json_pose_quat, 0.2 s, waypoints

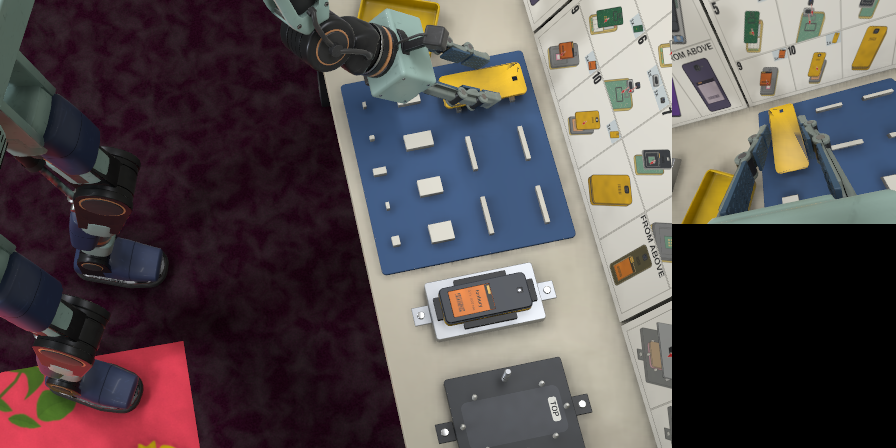R 662 206 870, 68 28 -67, 37 -93 0, 47. Camera 654 -508 2194, -10 34 -94, 98 18 -4
{"arm": {"position": [0.662, 0.206, 0.870], "rotation": [0.077, -0.899, -0.173, -0.396], "gripper": 0.047}}

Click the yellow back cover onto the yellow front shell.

{"arm": {"position": [0.667, 0.176, 0.892], "rotation": [0.078, -0.899, -0.174, -0.395], "gripper": 0.038}}
